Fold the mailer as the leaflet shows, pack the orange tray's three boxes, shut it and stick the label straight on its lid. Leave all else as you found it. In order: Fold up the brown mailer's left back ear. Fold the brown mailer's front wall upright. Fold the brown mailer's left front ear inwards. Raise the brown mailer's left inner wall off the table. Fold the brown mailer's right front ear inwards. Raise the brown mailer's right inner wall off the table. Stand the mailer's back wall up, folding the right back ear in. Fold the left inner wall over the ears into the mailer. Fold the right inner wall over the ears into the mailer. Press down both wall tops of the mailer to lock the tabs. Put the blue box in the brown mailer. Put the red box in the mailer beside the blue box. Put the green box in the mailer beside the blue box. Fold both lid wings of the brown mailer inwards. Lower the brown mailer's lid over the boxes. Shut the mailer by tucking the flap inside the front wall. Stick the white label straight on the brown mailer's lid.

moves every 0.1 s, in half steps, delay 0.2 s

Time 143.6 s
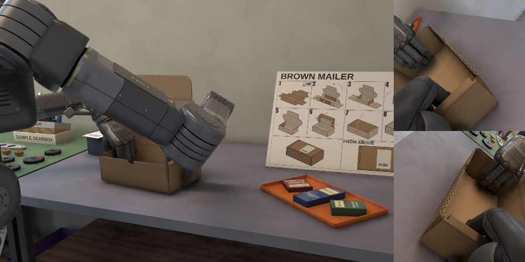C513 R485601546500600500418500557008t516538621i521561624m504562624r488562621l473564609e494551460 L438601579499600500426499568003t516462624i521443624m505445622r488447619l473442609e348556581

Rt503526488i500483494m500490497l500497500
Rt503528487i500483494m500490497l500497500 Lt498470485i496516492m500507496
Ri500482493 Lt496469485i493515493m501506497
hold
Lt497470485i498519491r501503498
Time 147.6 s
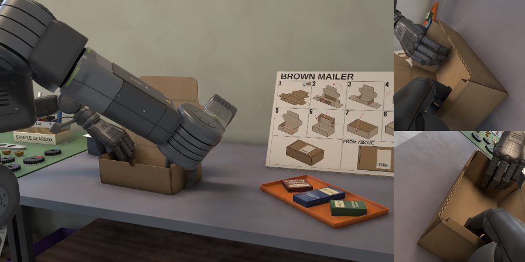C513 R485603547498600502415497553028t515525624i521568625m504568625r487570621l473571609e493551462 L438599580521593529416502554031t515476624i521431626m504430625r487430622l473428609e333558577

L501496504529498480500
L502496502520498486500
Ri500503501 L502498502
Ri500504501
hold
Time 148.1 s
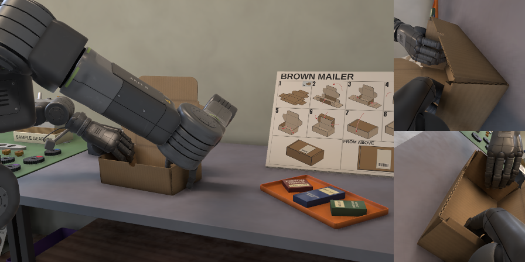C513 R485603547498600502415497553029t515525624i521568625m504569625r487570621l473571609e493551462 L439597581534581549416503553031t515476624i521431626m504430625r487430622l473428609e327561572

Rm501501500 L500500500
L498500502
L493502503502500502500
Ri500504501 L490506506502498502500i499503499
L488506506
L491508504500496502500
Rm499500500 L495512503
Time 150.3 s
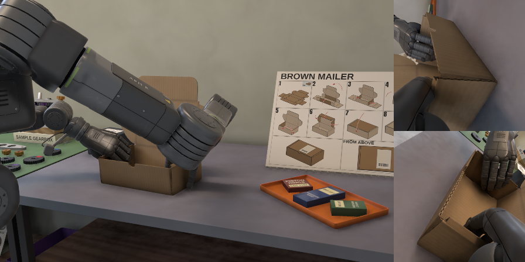C513 R485602547498600502415497553031t515525624i521571626m504570625r487570621l473571609e493551462 L437601582532582548414503551030t515476624i521432625m504431625r487430622l473428609e326561571

Ri500499500m500499500
L495524505506502501500i500500501
Ri500498500m500498500
hold
R503508497i501498500 L495522505i500500499
R503496497 L497518505
R505488497501500496500i501497500 L497514503
R506482501508500494500 L500512502
R505482503519498490500 L500510502
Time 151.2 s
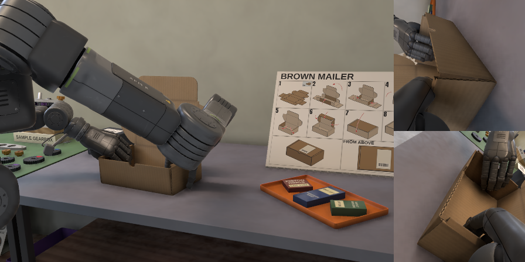C513 R485602547498600502415498553030t515525624i521570626m504570626r487570621l473571609e493551462 L437601582531582548414503552030t515476624i521431625m504431625r487430622l473428609e326561571

R505486505528498484500
R507492504533498481500i499498499 L498510502
R507494504535498479500m501499499
R507494504535500479500
R507494504535500479500
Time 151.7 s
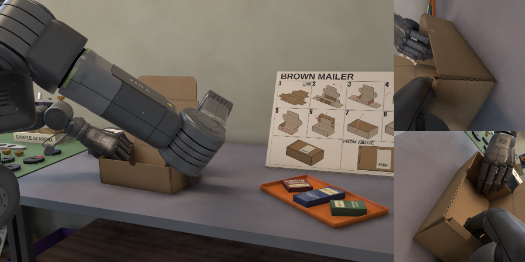C513 R487599548508598518414498551029t515525624i522569626m504569625r487570621l473571609e494552454 L437601582532582548415502552030t515476624i521431625m504431625r487430622l473428609e326561571

R505496505535498481500
R507496504533498481500
R510498502526498483500m499500501
R510502500517500489500m499501501
R513506499507502495500
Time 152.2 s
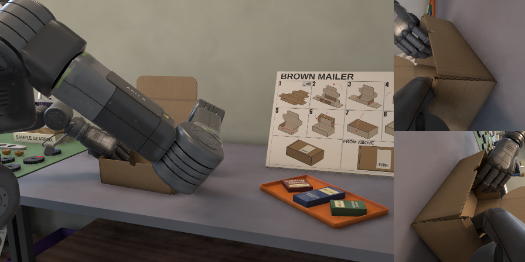C513 R489597550525584548413497550029t515525624i521570625m505569625r487570621l473571609e492557441 L437601582532581549415502552030t515476624i521431625m504431625r487430622l473428609e326561571

R513506497500502498500
R513510497
R509516496m500498499
R507522497i499495500
R507526497
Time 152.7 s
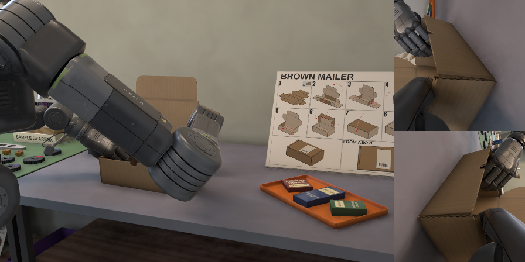C513 R491598550528581552413498550031t515525624i521571625m504571626r487570621l473571609e492557439 L437601582531582549414502552030t515476624i521431625m504431625r487430622l473428609e326561571

R507528497m500497499
R507530495i500495499
R507532495
hold
R512528494498500498500i501497499
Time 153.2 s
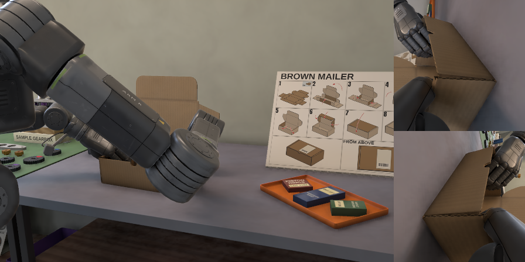C513 R491600550528581552413497550029t515525624i520569626m504570625r487570621l473571609e491558440 L437601582531581549414502552030t515476624i521431625m504431625r487430622l473428609e326561571

Rm500500501 Li501500500
Ri501499500m500501501
hold
Ri501500500
Ri500500499
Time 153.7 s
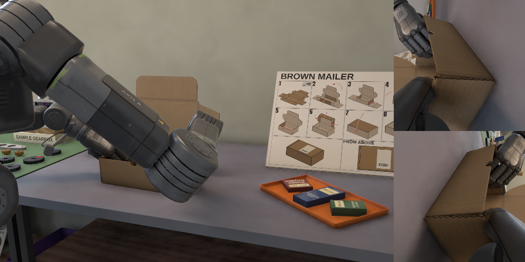C513 R491601550529581551414498551028t515525624i521567625m504569625r487570621l473571609e491558440 L437601582531581549414502551030t515476624i521431625m504431625r487430622l473428609e326561571

hold
Ri499500500
hold
hold
hold
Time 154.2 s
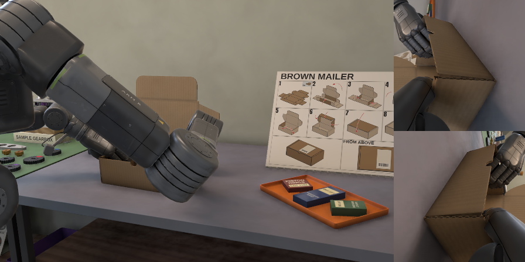C513 R491601550529581551414498551029t515525624i521569625m504569626r487570621l473571609e491558440 L437601582531581549414502551030t515476624i522431625m504431625r487430622l473428609e326561571

hold
R510510494
R510496494
R511488498502496498500m501499499
R510486500 Li499500500
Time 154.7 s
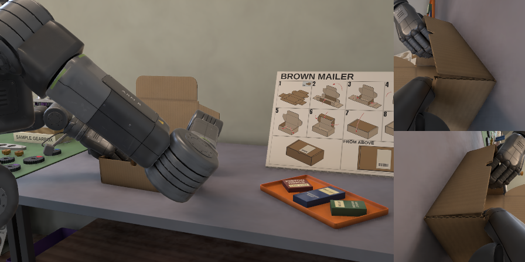C513 R491601550529581550414499551030t515525624i521569625m504570626r487570621l473571609e491558440 L437601582531581549414502551030t515476624i522431625m504431625r487430622l473428609e326561571

R511488505504494501500
R513492505i500498500
R511496505
Rm500497499l499500500
Ri500497500m499497499r500498500
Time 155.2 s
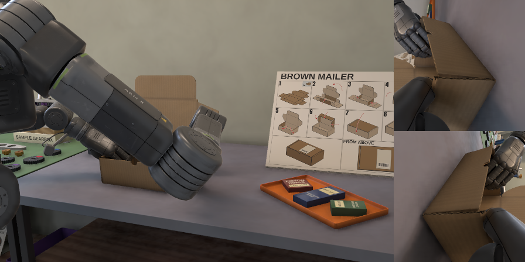C513 R492599551528581552413499549031t515525624i521570626m505571625r487571622l473572609e492557440 L437601582532581549414502552030t515476624i521431625m504431625r487430622l473428609e326561571

hold
Rm499496499r500497500
R508504500i500497499m500496499
R508510500500500500500m500496499r500497499
R509516498i500497499m500496499
R509520498r500497499
R509522498m500495499
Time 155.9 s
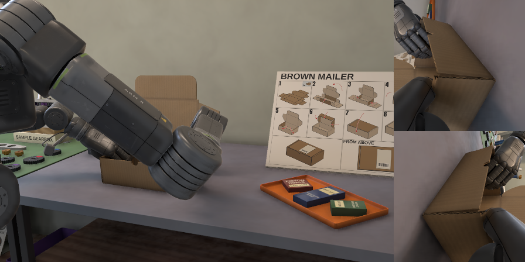C513 R493599551528581552412499548030t515525624i521570626m504570625r488571622l472572609e492557441 L437601582531582549414502552030t515476624i521431625m504431625r487430622l473428609e326561571

R509528496i499496499
R509532496r500497499
hold
hold
hold
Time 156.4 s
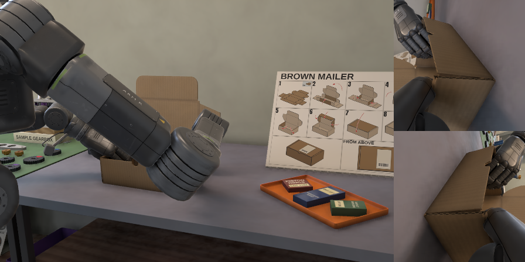C513 R492601551526581553412497548029t515525624i521569625m504570625r487570621l472572609e491558441 L437601582531581549414502551030t515476624i521431625m504431625r487430622l473428609e326562571

R506512499498498498500m501496499 L500500502502500500500
R502496502496498499500 L502490502500496502500
R499484506491498502500 L506480501493496503500
R495474505488498506500 L506474499487496503500i501501500
R491472504479498512500i501498500r500500501 L503474495477498509500
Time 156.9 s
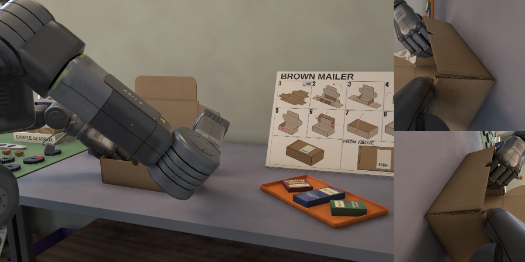C513 R492600551525582551412498547028t515525624i521568625m504568625r487569621l472572609e492557443 L437600582528583549413501549031t515476624i521430625m504430625r487430622l473428609e327562571

R490476500471498518500i501501500m500499500r500502501 L500478492470500514500i500501500
R492480500466498521500i500502501m500502501 L502480492465502517500
R494482499464500523500i500503501m499503501 L502482492463502518500
R494482501465500521500 L502482490461502518500
R494482499465500521500m500502500 L502482490463500516500
